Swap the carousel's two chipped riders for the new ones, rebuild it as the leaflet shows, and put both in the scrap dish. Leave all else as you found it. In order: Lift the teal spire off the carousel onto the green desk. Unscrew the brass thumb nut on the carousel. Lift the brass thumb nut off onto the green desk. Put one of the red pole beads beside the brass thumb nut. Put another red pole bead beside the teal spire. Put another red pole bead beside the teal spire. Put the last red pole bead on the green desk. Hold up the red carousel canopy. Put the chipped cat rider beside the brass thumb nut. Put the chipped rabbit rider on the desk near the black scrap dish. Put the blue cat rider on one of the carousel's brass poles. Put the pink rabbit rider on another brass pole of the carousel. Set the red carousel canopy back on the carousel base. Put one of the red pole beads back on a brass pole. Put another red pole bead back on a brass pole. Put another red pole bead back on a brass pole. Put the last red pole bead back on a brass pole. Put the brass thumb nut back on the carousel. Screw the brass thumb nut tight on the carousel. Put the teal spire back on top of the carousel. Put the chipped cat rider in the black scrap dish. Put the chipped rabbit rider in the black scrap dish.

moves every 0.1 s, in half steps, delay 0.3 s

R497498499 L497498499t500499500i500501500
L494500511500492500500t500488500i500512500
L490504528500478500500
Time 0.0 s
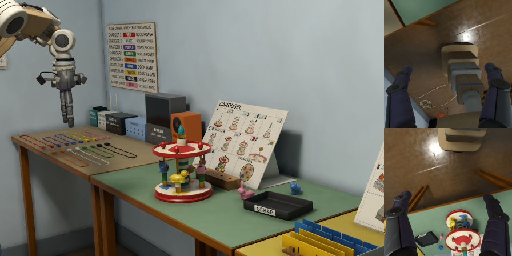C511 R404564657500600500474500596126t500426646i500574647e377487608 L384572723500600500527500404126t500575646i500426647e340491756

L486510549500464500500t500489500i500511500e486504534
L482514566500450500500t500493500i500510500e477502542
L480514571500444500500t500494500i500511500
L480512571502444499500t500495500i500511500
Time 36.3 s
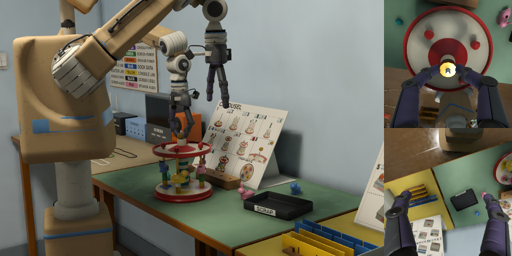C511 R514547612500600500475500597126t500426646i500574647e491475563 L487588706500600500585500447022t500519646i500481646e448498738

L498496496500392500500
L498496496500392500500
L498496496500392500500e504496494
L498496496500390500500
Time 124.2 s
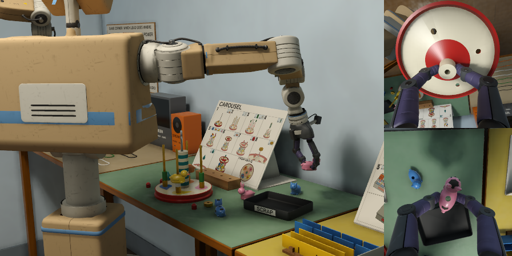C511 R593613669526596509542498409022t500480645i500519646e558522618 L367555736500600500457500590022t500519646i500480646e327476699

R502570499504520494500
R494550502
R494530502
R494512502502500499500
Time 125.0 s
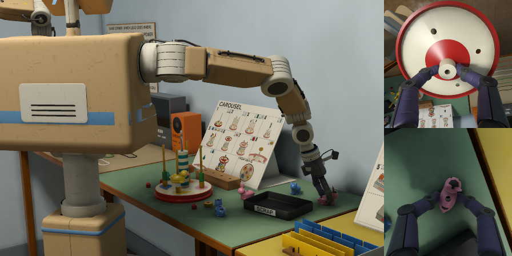C511 R601638666533594505515499401022t500480645i500519646e555534628 L367555736500600500457500590022t500519646i500480646e327476699

Rt500503499i500496499
Rt500499500i500501500
Rt500497500i500503500
Rt500495500i500505500
Rt500491500i500509500
Rt500493500i500507500
Lt500480492i500532483
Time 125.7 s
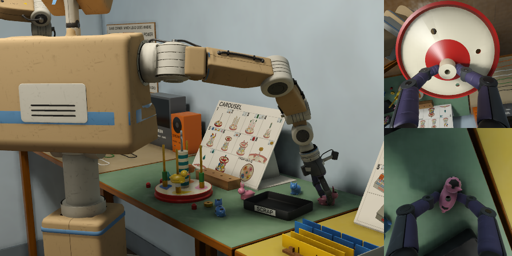C511 R601638666534594505515500401027t500478646i500521646e555534628 L367556736500600500457500590022t500519646i500480646e327476699

R497492499
R497470499
R497444499
R497424497
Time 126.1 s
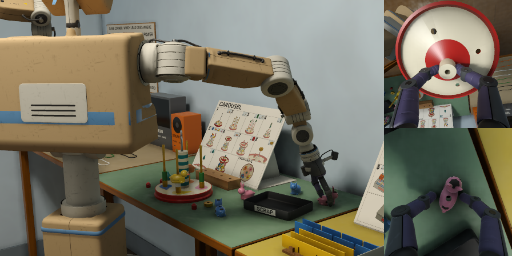C511 R601638667533594505515500401042t500470646i500529646e555534628 L367555736500600500457500590022t500519646i500481646e327476699

R496414500500498500500
R488424514500490500500
R479442533498480501500
R465470560498474501500
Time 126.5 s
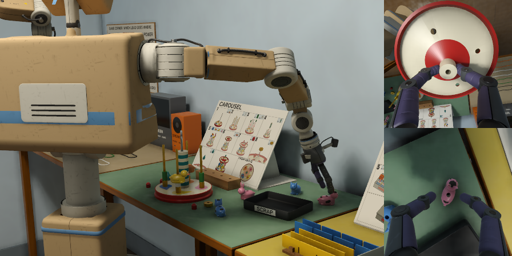C511 R601623667534594506516500401042t500470646i500529646e558526621 L367555736500600500457500590022t500519646i500481645e327476699

R450488584501468502500
R446504590500466500500e483498563
R448512587500466500500
R456512571502472499500
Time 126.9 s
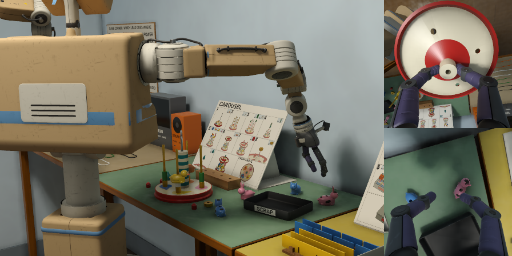C511 R595616677532594511532500405042t500470646i500529646e557523623 L367555736500600500457500590022t500519646i500481645e327476699

R469510545502480499500 Lt500478491i500531485
R483504522
R493498505
hold
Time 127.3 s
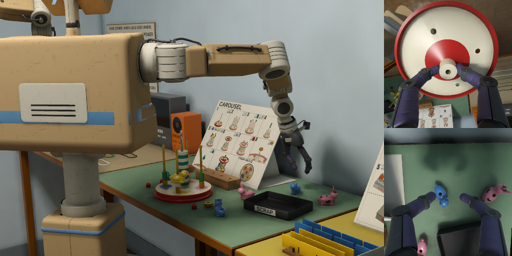C511 R585619694529594518552500415042t500470646i500529646e554524635 L367556736500600500457500590022t500519646i500481645e327476699

hold
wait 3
R497494499
hold
hold
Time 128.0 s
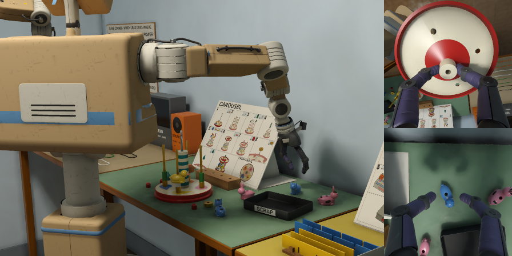C511 R584619696528594519554500416042t500470646i500529646e553524637 L367555736500600500457500590022t500519646i500481645e327476699

hold
R494520500499492498500
R490546502499488498500
R494560500500492500500
R497564499
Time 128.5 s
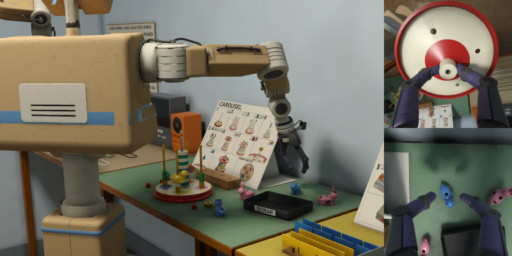C511 R584619697528594519554500416042t500470646i500529646e553524638 L367555736500600500457500590022t500519646i500481645e327476699

R497554497502498499500
R497532497
R497516497
hold
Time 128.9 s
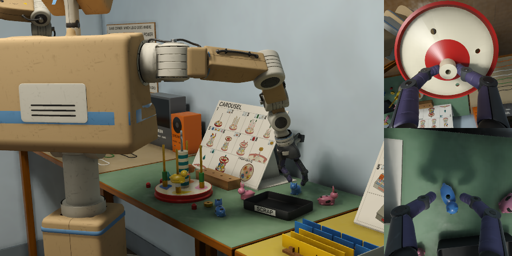C511 R583632697527594520559500419042t500470646i500529646e550532641 L367555736500600500457500590022t500519646i500481645e327476699

hold
hold
Rt500504501i500496501
hold
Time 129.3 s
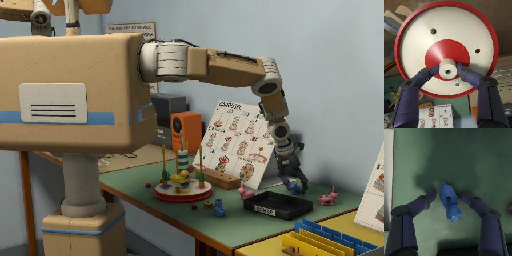C511 R583637697528594521560500420042t500470646i500529646e549535642 L367555736500600500457500590022t500519646i500481645e327476699

Rt500504500i500496500
Rt500506500i500495500
Rt500506500i500494500
Rt500505500
Rt500505500i500495500
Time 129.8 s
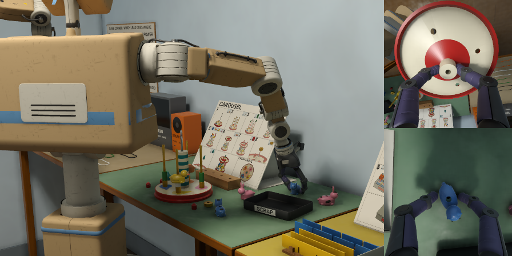C511 R583637697528594521560500420034t500475646i500525647e549535642 L367555736500600500457500590022t500519646i500481645e327476699

Rt500505499i500493498
Rt500512495i500483493
Rt500518492i500473488
Rt500519491i500472487
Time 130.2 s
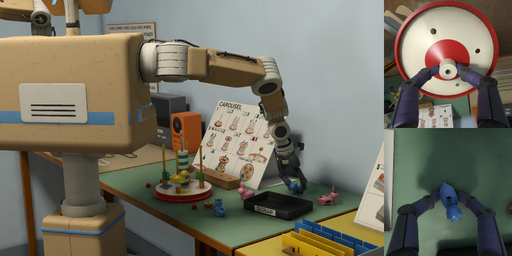C511 R583637697528594521560500420026t500480647i500522647e549535642 L367555736500600500457500590022t500519646i500481645e327476699

R497494497t500519492i500472487
R497482497 Lt500478490i500530485
R499464498
R496444500
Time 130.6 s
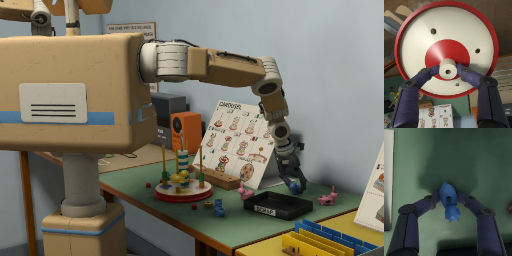C511 R583637697528594521560500420021t500482645i500520646e549535642 L367555736500600500457500590022t500519646i500481645e327476699

R488426498500496500500
R472416501498494501500
R453406502498494501500
R437408505498494501500
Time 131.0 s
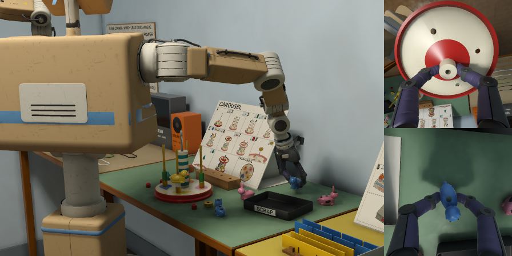C511 R582629697528594521560500420021t500482645i500520646e552528638 L367555736500600500457500590022t500519646i500481645e327476699

R423416508498494501500
R415426510498494501500e492456512
R409432510498492501500
R404438510498492501500
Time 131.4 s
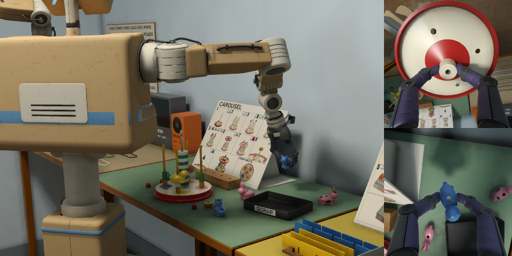C511 R573612698527594522564500423021t500482645i500520646e554520634 L367555736500600500457500590022t500519646i500481645e327476699

R398444510498494501500
R398450510498494501500e469460550
R396452511498494501500e459448556
R394456510498494501500e450442558
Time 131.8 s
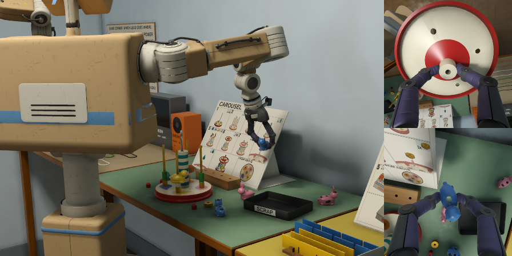C511 R552596701525594524568500427021t500482645i500520646e551510639 L367556736500600500457500590022t500519646i500481645e327476699

R394458510498492501500e441440557
R394460510498492501500e434446556
R394464510499494503500e426444551
R394466510499494503500e422448546
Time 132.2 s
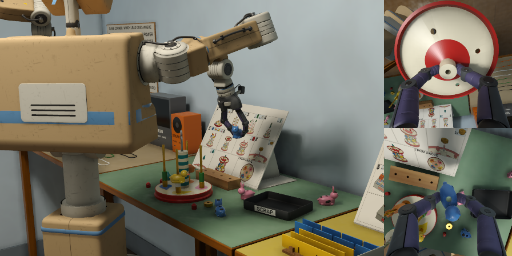C511 R532587703525594525571500430021t500482645i500520646e545501647 L367555736500600500457500590022t500519646i500481645e327476699

R394466510498492501500e419460545
R394470510498492501500e417466539
R392474511500494500500e408466534
R395490509500494500500e412484533
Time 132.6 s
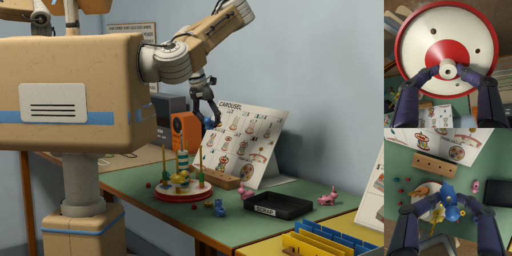C511 R508579706523594526575500434021t500482645i500520646e529488658 L367556736500600500457500590022t500519646i500481645e327476699

R397508508501492502500e415504536
R416534507501492502500 Li500530486
R440560506501494502500
R468570501501496502500
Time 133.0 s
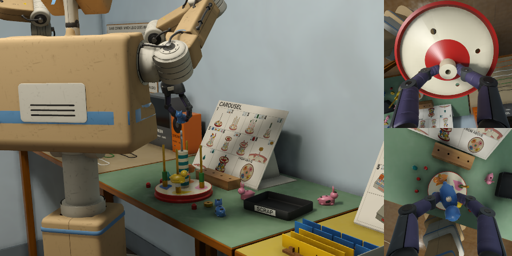C511 R485575708522594527578499438021t500482645i500520646e509482666 L367556736500600500457500590022t500519646i500481645e327476699

R488558498501496502500
R498538496
R500514496
hold
